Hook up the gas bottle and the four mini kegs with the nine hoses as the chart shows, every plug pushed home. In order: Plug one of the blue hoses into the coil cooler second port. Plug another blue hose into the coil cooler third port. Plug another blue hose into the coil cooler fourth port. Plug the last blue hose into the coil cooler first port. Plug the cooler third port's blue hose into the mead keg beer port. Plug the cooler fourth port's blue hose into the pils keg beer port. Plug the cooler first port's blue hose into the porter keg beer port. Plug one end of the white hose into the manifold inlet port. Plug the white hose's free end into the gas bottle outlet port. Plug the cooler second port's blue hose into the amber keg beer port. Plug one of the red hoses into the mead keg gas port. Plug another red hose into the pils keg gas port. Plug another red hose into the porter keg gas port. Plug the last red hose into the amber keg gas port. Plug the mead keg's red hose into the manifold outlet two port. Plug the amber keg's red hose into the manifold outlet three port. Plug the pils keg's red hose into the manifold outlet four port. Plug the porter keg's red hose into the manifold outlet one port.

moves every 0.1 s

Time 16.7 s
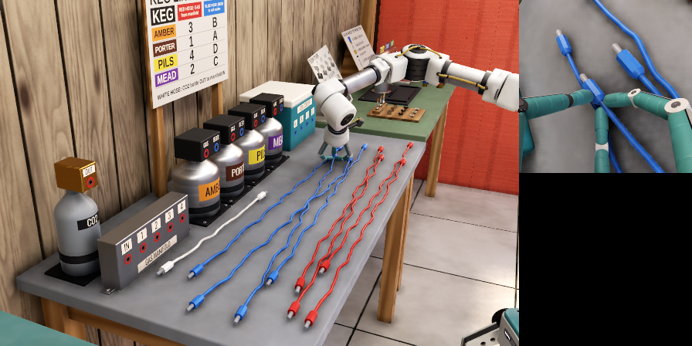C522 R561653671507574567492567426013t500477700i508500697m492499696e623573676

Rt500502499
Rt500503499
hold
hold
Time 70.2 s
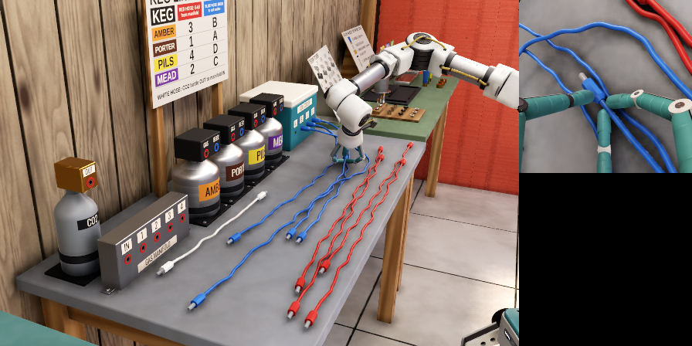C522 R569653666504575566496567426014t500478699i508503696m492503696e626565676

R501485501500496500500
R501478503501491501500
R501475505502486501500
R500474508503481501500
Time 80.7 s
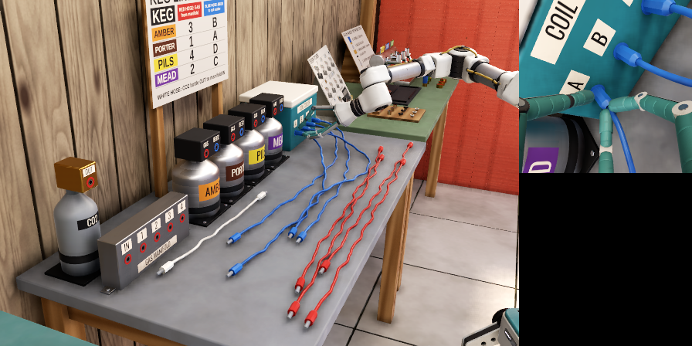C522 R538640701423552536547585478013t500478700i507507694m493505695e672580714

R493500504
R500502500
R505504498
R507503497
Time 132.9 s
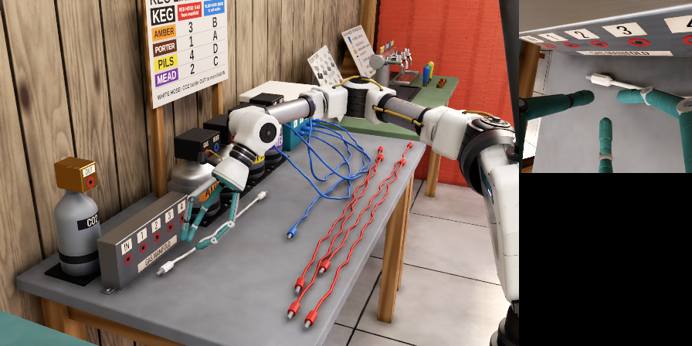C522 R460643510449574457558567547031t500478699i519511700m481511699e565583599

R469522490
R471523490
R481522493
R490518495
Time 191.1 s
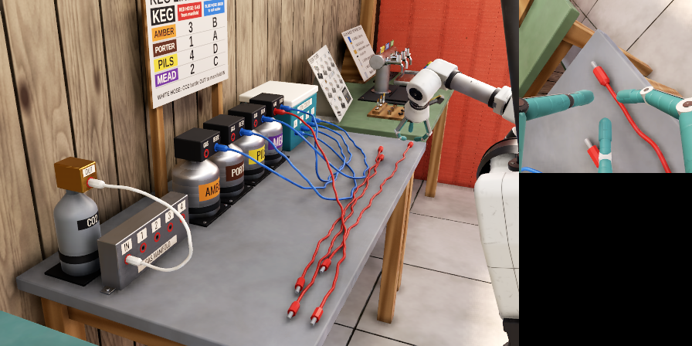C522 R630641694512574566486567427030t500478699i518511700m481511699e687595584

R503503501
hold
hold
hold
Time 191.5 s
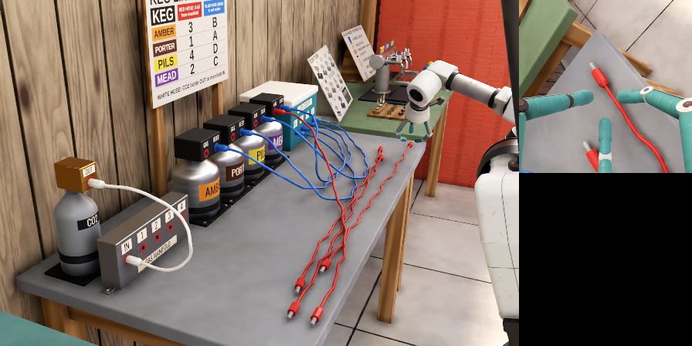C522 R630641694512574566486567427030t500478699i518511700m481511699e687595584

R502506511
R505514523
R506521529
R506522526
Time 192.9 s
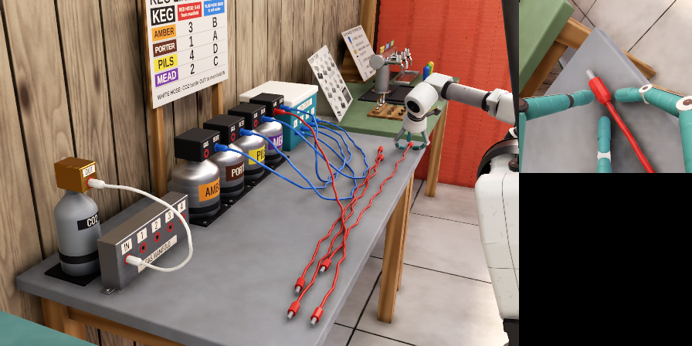C522 R632653705512574566486567427028t500478699i519508699m482508699e681593587

Ri476489492m524489491
Ri475489491
Rm518490492
hold
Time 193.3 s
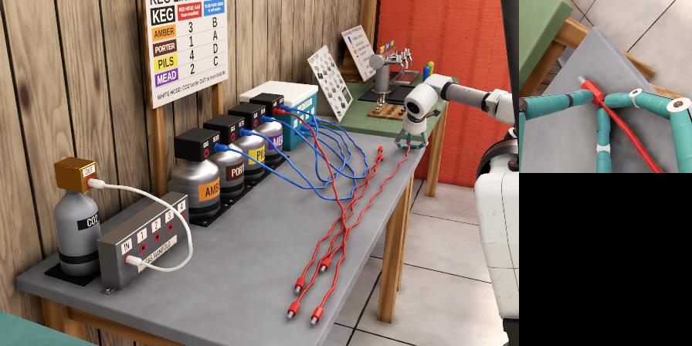C522 R633654705512574566486567427013t500477700i508500696m493501695e681593587

hold
hold
hold
hold
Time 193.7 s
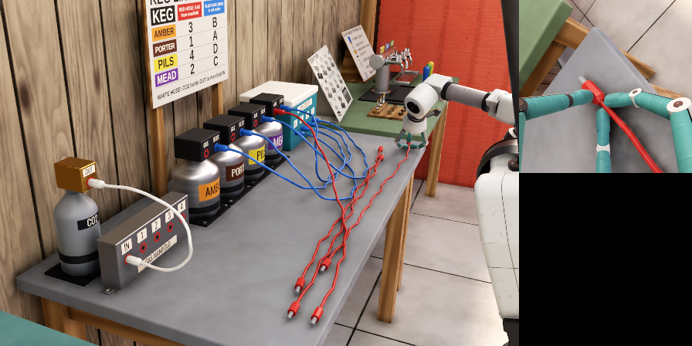C522 R633654705512574566486567427013t500477700i508500696m493501695e681593587

hold
hold
R501490495
R500480490
R493468481500497500500
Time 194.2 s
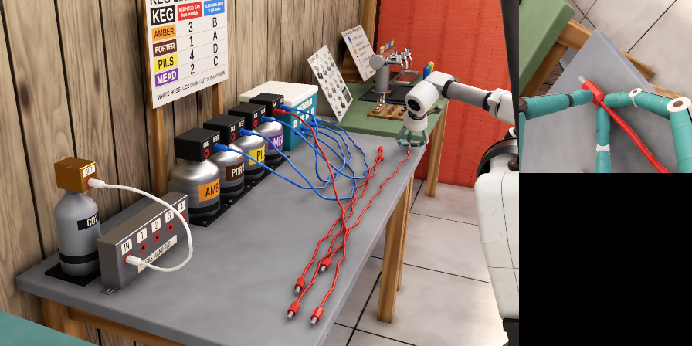C522 R633651704512574566486567427013t500477700i509500696m493501695e682593587

R484461472501493500500
R474457465501489500500e512506491
R467457460502486500500e510508492
R461459459502484500500e507507495
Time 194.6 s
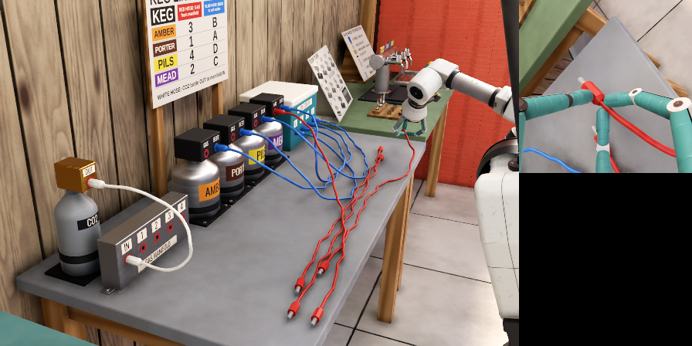C522 R623637693504573568495568427013t500477700i509500696m493501695e687595584

R458462458501483500500e504504497
R456464458501483500500e501501499
R455466458501483500500e499499501
R454467458502482500500
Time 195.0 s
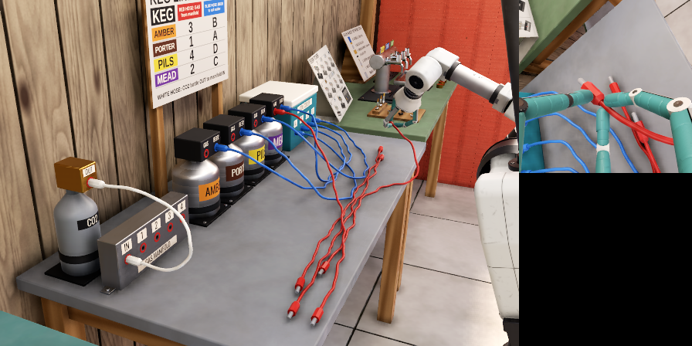C522 R608626680491572569510569428013t500477700i509500696m493501695e688596583

R454469459502482500500
R452470459502482501500
R451472459501483501500
R451473459501483501500
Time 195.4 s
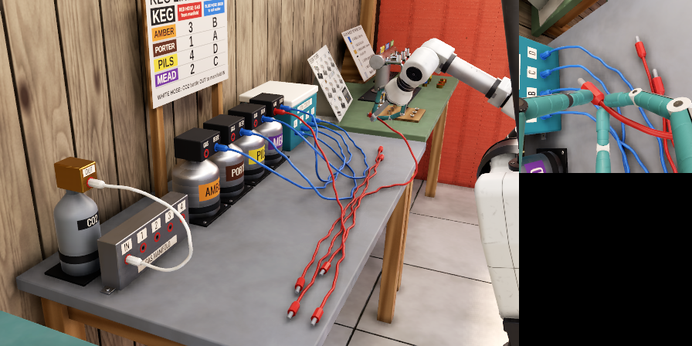C522 R591617667477571567523571433013t500477700i509500696m493501695e686594584

R450474460501483501500
R450475460502482501500
R449477460502482501500
R448478461502482501500
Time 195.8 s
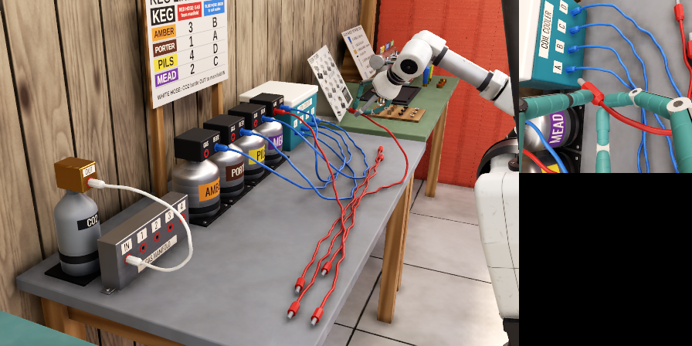C522 R574609654463569562535572441013t500477700i509500695m493500695e682591587

R447479461501482501500
R446481461501483501500
R446483461501483502500
R445485462501483502500
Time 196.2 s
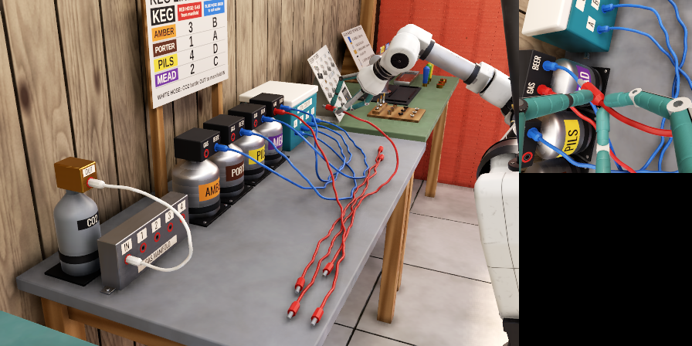C522 R555603641451568555545573449013t500477700i509500695m493500695e674586591

R445487462501482502500
R444490463501482502500
R443495464501482502500
R442501467501482502500
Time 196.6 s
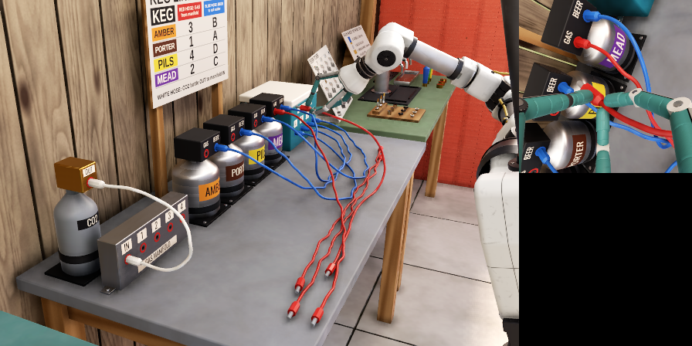C522 R535601629440566544553575460013t500477700i509500695m493500695e664582595

R443508470501483502500
R450516476501485502500
R459522483501487502500e482491504
R471524490501490501500
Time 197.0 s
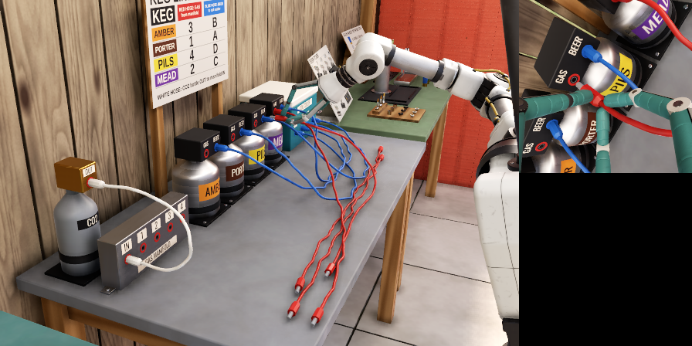C522 R518607621432565534558576470013t500477700i509500695m493500695e655580597

R481521495
R490515497
hold
hold
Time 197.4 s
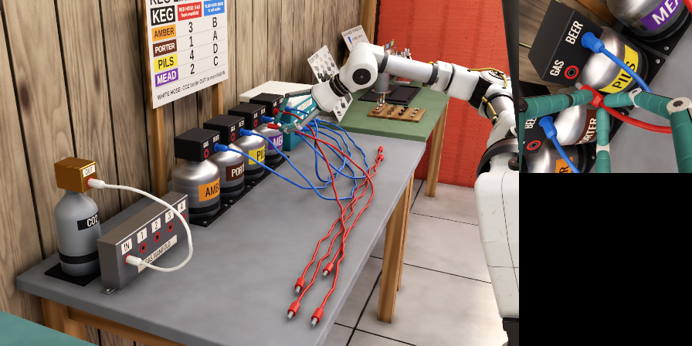C522 R515611620431565532559576473013t500477700i509500695m493500695e653578597

hold
hold
hold
hold
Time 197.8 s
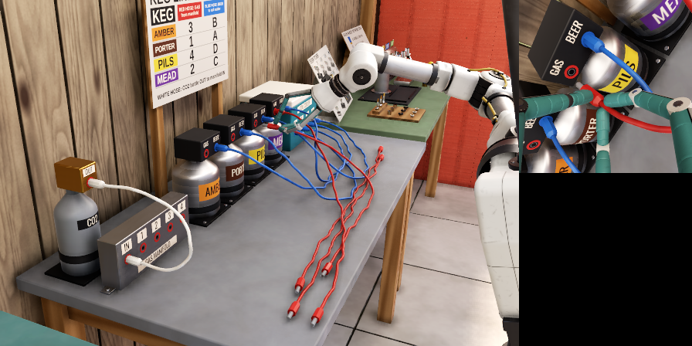C522 R514611620431565532559576473013t500477700i509500695m493500695e653579597

hold
hold
hold
hold
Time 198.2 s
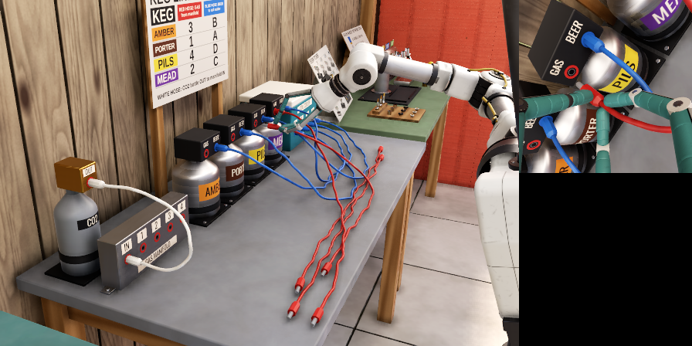C522 R515611620431565532559576473013t500477700i509500695m493500695e653579597

hold
hold
R497497499499503499500
R494496500499507498500
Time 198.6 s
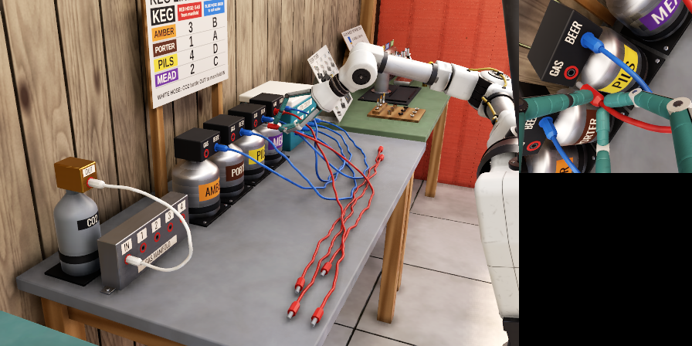C522 R514611621432565533559576472013t500477700i509500695m493500695e652578597

R490495500498510497500
R490495500498511496500
R490495501
R491497502
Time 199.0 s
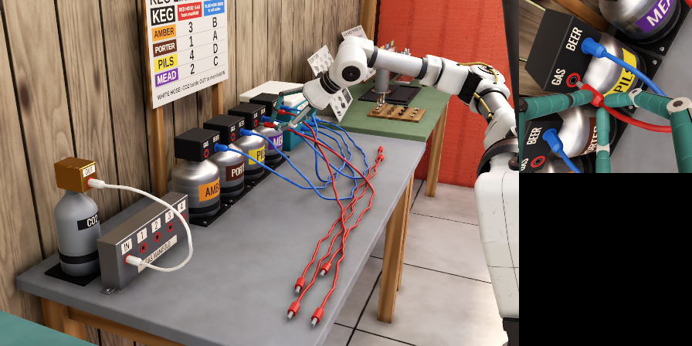C522 R511610621438568538558573464013t500477700i509500695m493500695e645575598

R494498501500502500500
hold
hold
hold
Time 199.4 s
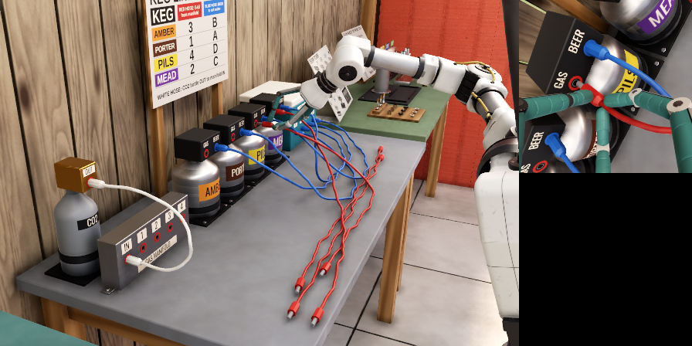C522 R510610622438568539557573463013t500477700i509500695m493500695e643574598

hold
R499498498
R498498497
R496498498
R495498500
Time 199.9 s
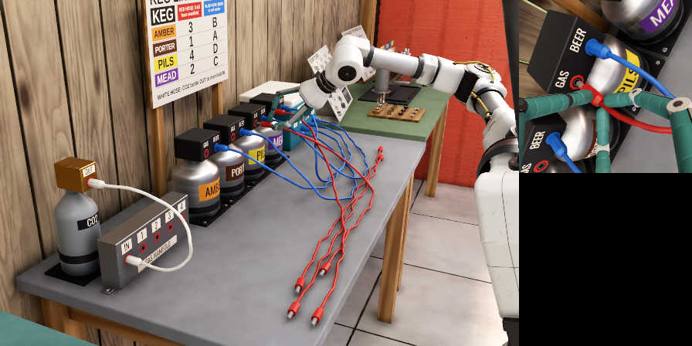C522 R509610622438568539558573463013t500477700i509500695m493500695e642574598

R494498501
R493498502e493496500
hold
hold
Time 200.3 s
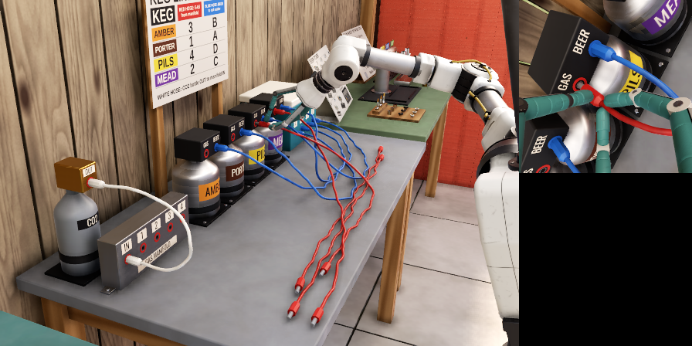C522 R507610623438568539558573463012t500477700i509500695m493501695e641573598

hold
hold
hold
R496498501504498506500
R493499503507496511500
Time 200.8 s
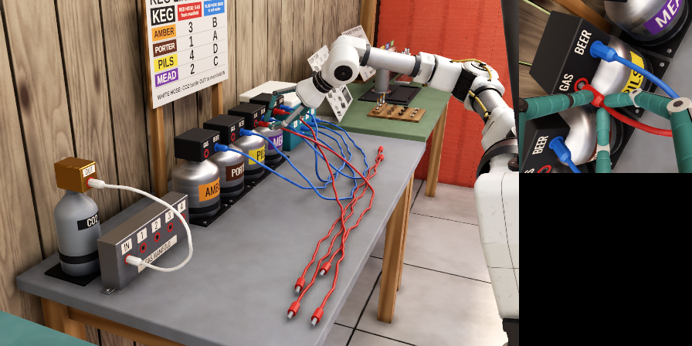C522 R507610623437567539557574464012t500478699i509500695m493501695e641573598

R491501505509495515500
R489501506510494518500
R485500506510494519500
R481498508510494518500i484494494m514493494
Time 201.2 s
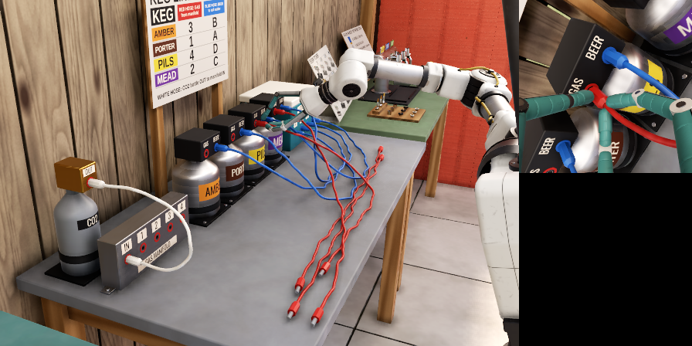C522 R504610625424551541544586475013t500478699i509503695m494504694e648578598

R479499508507495513500i482492493m517491493
R481499507i482491493m518490492
hold
R484498506
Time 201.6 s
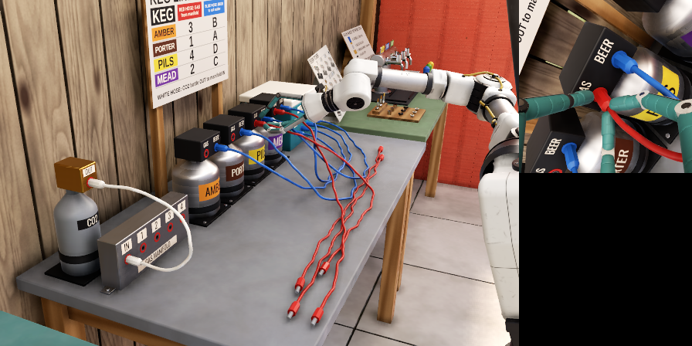C522 R502609626418541541536591481016t500478699i509507693m493508692e650581598

R492499502
R500501498
R506502495
R508501494
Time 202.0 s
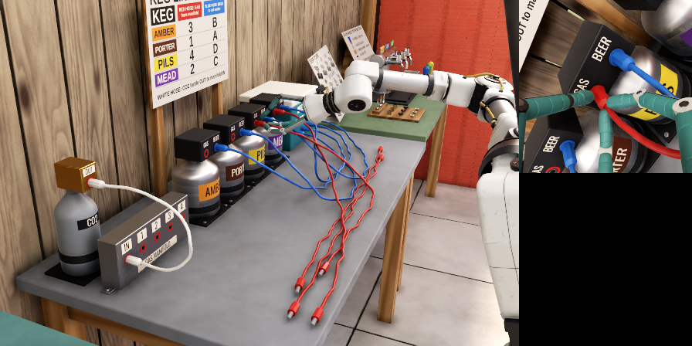C522 R503610625418540541536591482012t500478699i509502693m494503693e652582598

R506499495i481493494m519492492
Ri480494493
hold
Ri481495492
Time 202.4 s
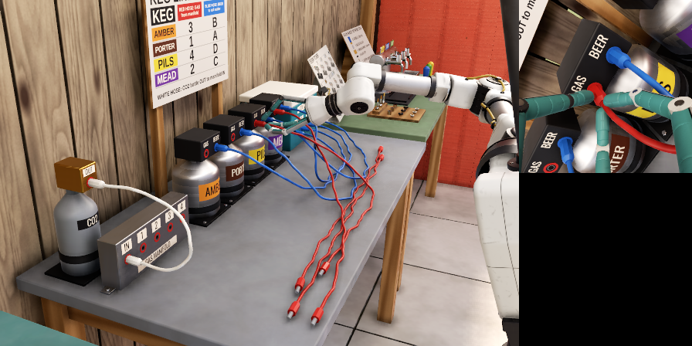C522 R504611625418540540535592482012t500478699i509499694m493500694e654583598

hold
hold
R502497497i512514506m485513507
Ri514516507m483515507
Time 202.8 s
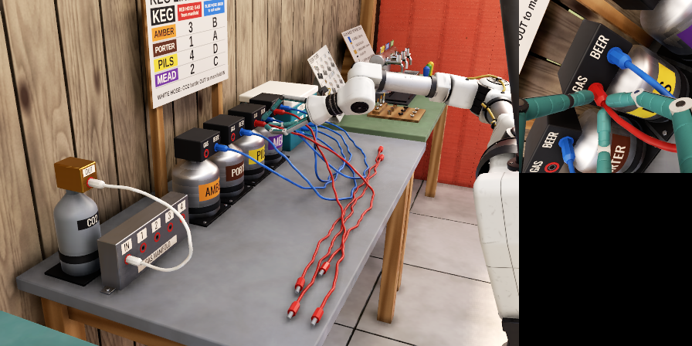C522 R505610624417539540535592482020t500478699i513507698m488507698e654583598

R503498496i515516506m481515507
R504497497i504503501m496502501
R507491497i499498499m504497499
R512483497i497496499m505496498
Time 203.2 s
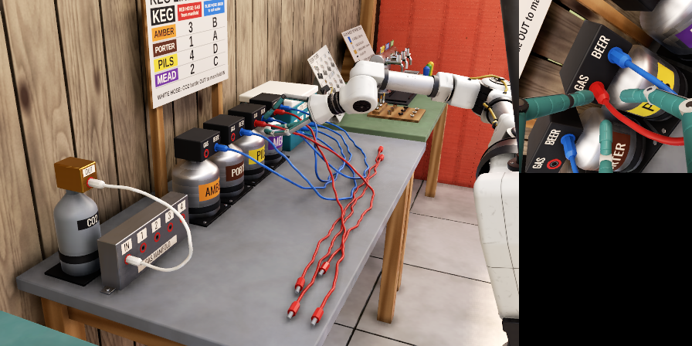C522 R506609624417539540535592482034t500478699i521513700m480512700e655583597

R523476500500502500500i498497499m503498499
R535472505500505499500
R547476511498510497500
R555483517497515495500
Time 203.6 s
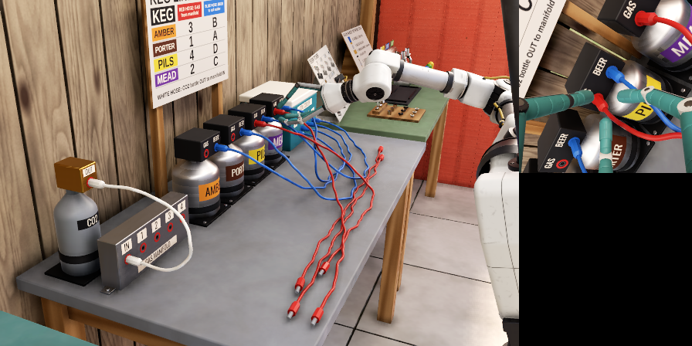C522 R518601627421541546535591479031t500478699i519511699m481511700e662583595

R558493522496519494500
R558500525496520493500
R557506527495521494500
R556510528495521494500
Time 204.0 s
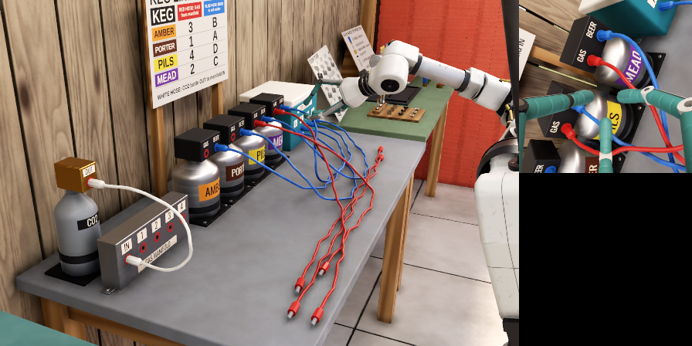C522 R538602636436549559535587466031t500478699i519511699m481511700e671586592

R556513529495521494500
R555516529494521494500
R553518530494521495500
R552520532494521496500
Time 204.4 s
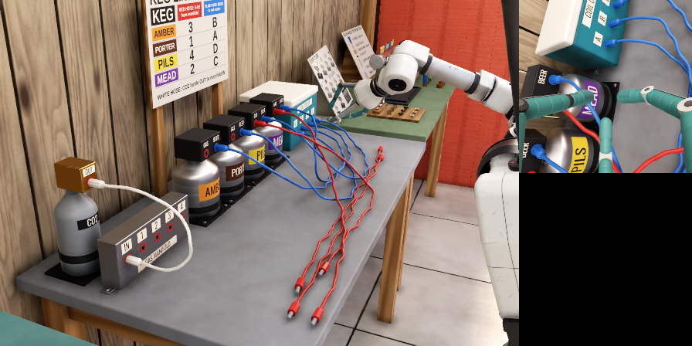C522 R557609647454556569531583453031t500478699i519511699m481511700e676588590

R551522532493521496500
R551524533493521496500
R549525533493521496500e507506497
R548527533493521497500e505506498
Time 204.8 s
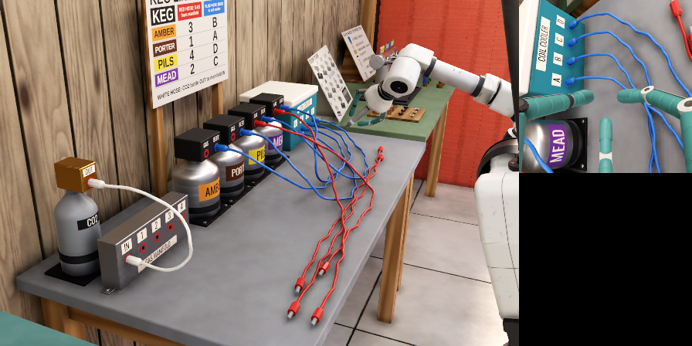C522 R575618658473564572521577440031t500478699i519511699m481511700e680590588

R547528534493521497500e504505499
R547529535493521498500e501503498
R545531534493520498500e499501500
R542533534493520499500e496500501
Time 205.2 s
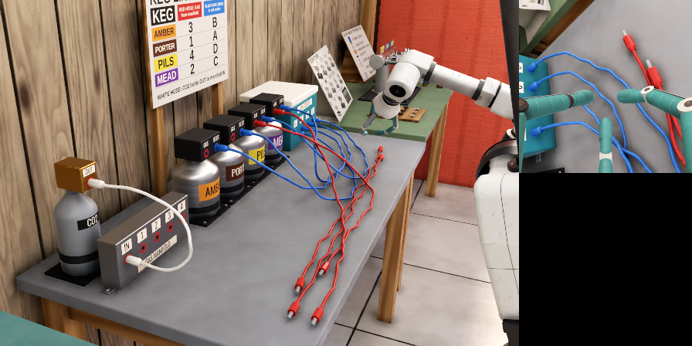C522 R591629670491570571508571430031t500478699i519511699m481511700e681591588

R536533531494518499500e493499504
R530531528495516500500e491499505
R521526521496511500500
R514521515498506500500
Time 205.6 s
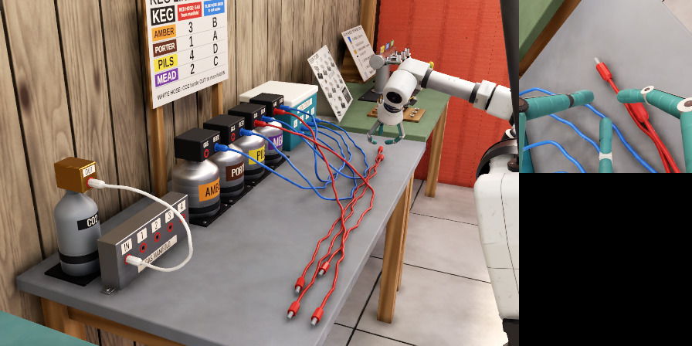C522 R601639679503575567496567426031t500478699i519511699m481511700e679591589

R507513508
hold
hold
hold
hold
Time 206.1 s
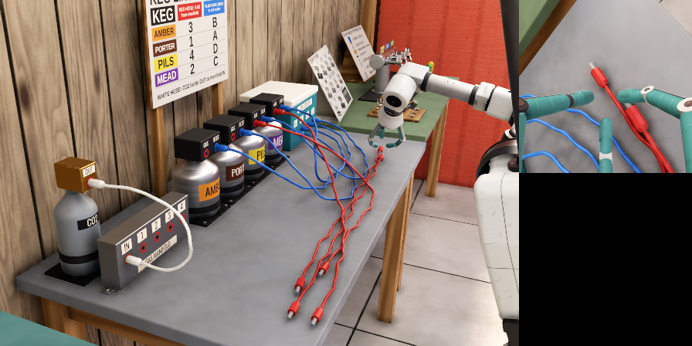C522 R603642681504575566495567425031t500478699i519511699m481511700e679591589

R502506511
R503513523
R503520529500499500500
R503521527
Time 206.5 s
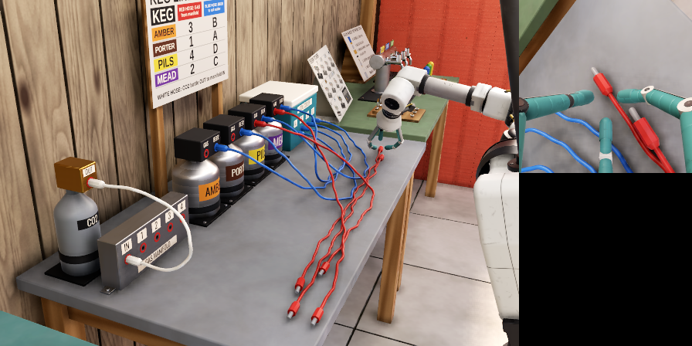C522 R603647688504575566496566425031t500478699i519511699m481511700e676591590

R502520518501499500500
R501518509
R500513503
R501508500
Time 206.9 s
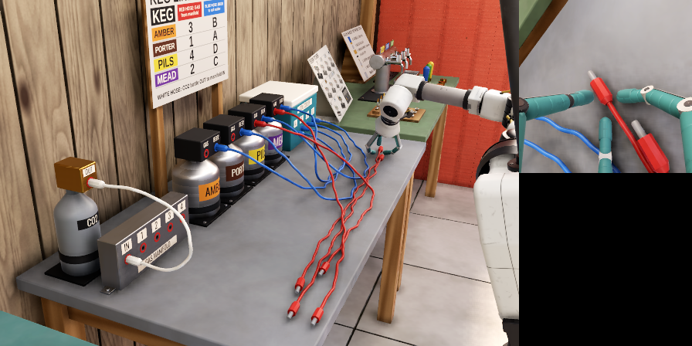C522 R603653692503574567496567426030t500478699i519510699m482510699e674591591

R501504499
hold
Ri499503501
Rm499503501
Ri500504501m499504501
Ri500505501
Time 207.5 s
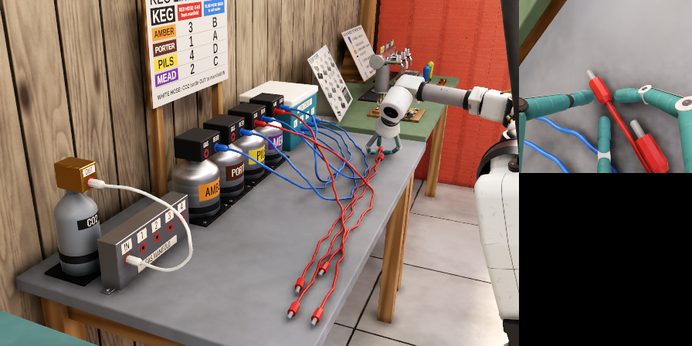C522 R603653692503574567496567426028t500478699i518508699m482508699e674591591

Ri475489491m524489491
hold
Rm519490492
hold
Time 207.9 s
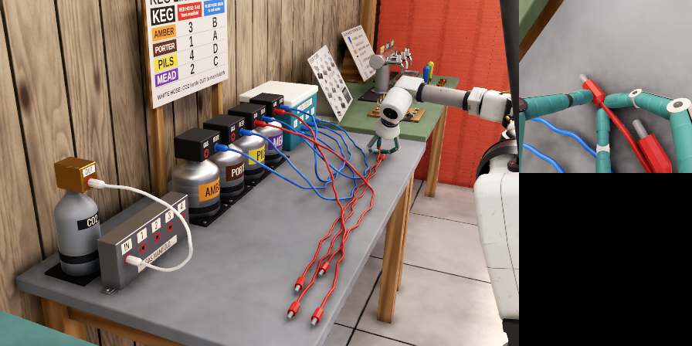C522 R604654692503574567496567426013t500477700i508500696m492501695e674591591

hold
hold
hold
hold
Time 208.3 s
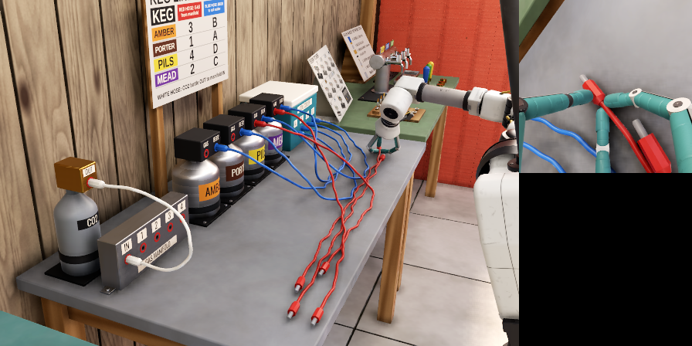C522 R604654692503574567496567426013t500477700i508500696m493500695e674591591

hold
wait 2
R501489497
R500479494
R497466487500498500500
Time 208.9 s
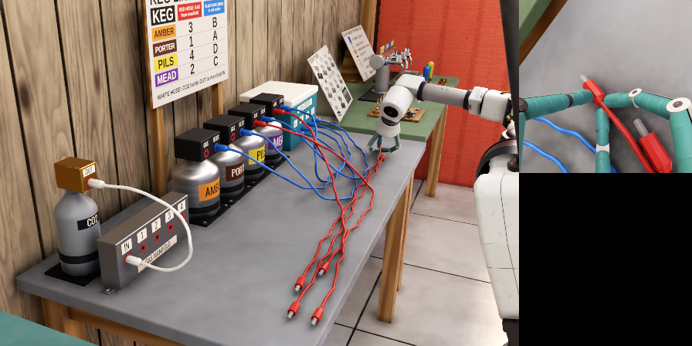C522 R604652692503574567496567426013t500477700i508500696m493500695e675591591

R493457478501495500500
R487453468501491500500i485497494
R482453460502488500500
R477456455502486500500
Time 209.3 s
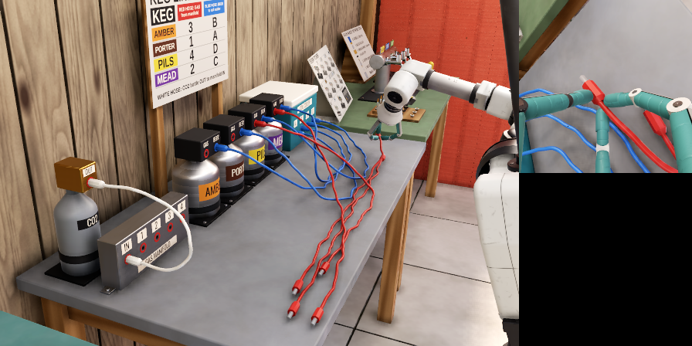C522 R600638683498574568502568426013t500477700i508500696m493500695e679591589

R473461451502485500500
R471465450501486500500
R469468448501485500500
R468471448501485500500
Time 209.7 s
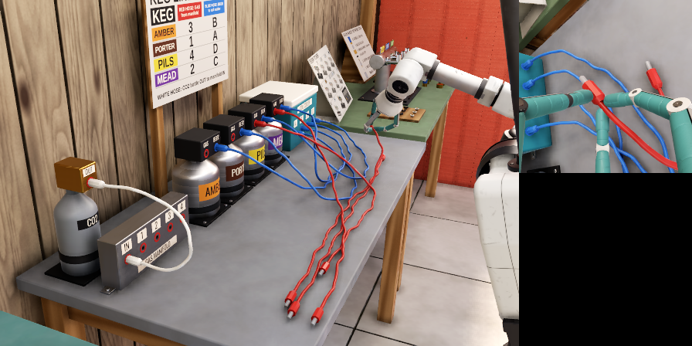C522 R590626667486572568514569429013t500477700i508500696m493500695e682591587

R467473448502485500500
R466475447501486500500
R464478447501486501500
R463479447501485501500
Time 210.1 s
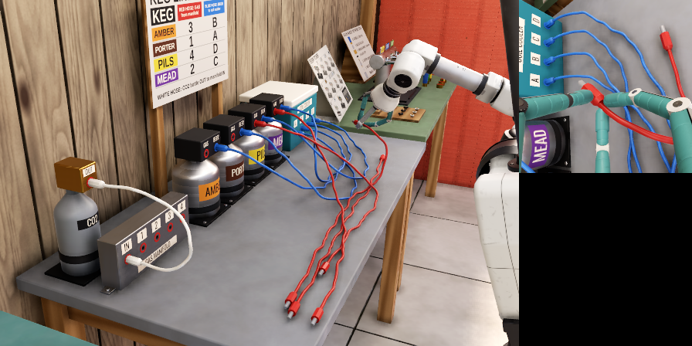C522 R578618650475571566525570434013t500477700i508500696m493500695e680589588

R463481448501485501500
R462482448501485501500
R461483448501485501500
R460485449502485501500
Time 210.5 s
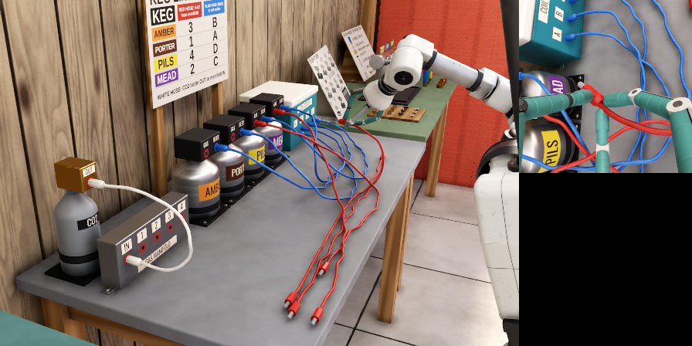C522 R564612634464570562535572440013t500477700i508500695m493500695e676588590

R459486449502485501500
R458487450501485501500
R457488450501485501500
R456489451501485501500
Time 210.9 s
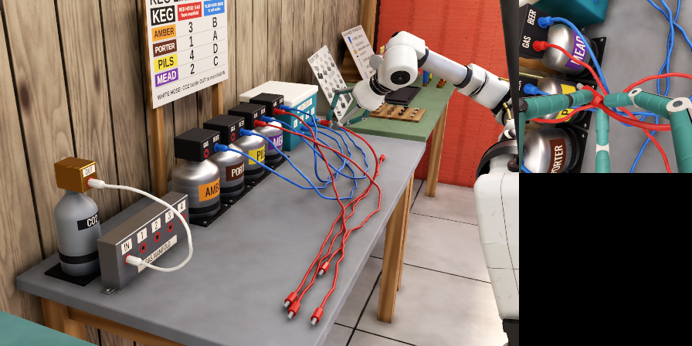C522 R550608617453568556544573448013t500477700i508500696m493500695e666585594

R455491452501485501500
R454493454501486502500e469479507
R452495455501486502500e470478506
R450496457501485502500e467478504
